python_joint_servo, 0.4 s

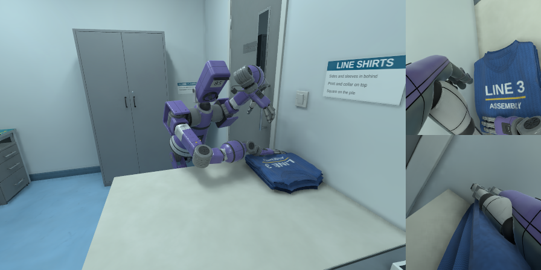R joints 96 5 -87 95 40 -35 26, 430 267 796, 11 38 -92, 26 88 39, 31, tips 55 104 74, 26 145 95, 4 154 100, -17 146 96. L joints 164 14 -99 83 100 -115 65, 484 77 1128, -35 37 -86, -92 -30 24, 96, tips 15 12 123, 21 -106 124, 4 -106 126, -12 -107 121. Torso joints 314. Base. Camera 1126 -679 1334, -80 52 -30, 55 83 -2
right.servo_j([1.681, 0.086, -1.523, 1.652, 0.706, -0.614, 0.454])
right.gripper.move(0.031)
right.move_thumb(0.055, 0.104, 0.074)
right.move_index(0.026, 0.145, 0.095)
right.move_middle(0.004, 0.154, 0.100)
right.move_ring(-0.017, 0.146, 0.096)
left.servo_j([2.867, 0.248, -1.731, 1.445, 1.739, -2.010, 1.141])
left.gripper.move(0.096)
left.move_thumb(0.015, 0.012, 0.123)
left.move_index(0.021, -0.106, 0.124)
left.move_middle(0.004, -0.106, 0.126)
left.move_ring(-0.012, -0.107, 0.121)
torso.move(0.314)
base.move(0.000, 0.000, 0.000)

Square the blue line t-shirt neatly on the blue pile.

right.servo_j([1.723, 0.086, -1.569, 1.648, 0.768, -0.663, 0.451])
right.gripper.move(0.020)
right.move_thumb(0.056, 0.104, 0.074)
right.move_index(0.027, 0.143, 0.099)
right.move_middle(0.004, 0.153, 0.102)
right.move_ring(-0.017, 0.144, 0.098)
left.servo_j([2.867, 0.247, -1.731, 1.441, 1.738, -2.010, 1.138])
left.move_index(0.021, -0.105, 0.124)
left.move_ring(-0.012, -0.106, 0.122)
